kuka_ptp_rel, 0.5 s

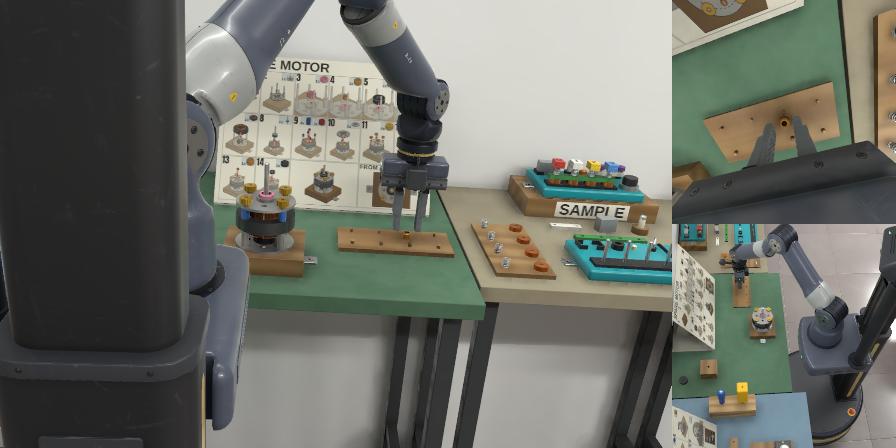R joints 46 56 76 0 49 -44, 421 -369 38, 0 1 -100, -4 -100 -1, 27. Torso joints 521. Base. Camera -681 -148 491, 92 -8 -38, -6 -100 7

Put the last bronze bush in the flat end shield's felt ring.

PTP_REL {A1 0.07, A2 1.19, A3 -0.10, A4 0.00, A5 -1.09, A6 -0.08}
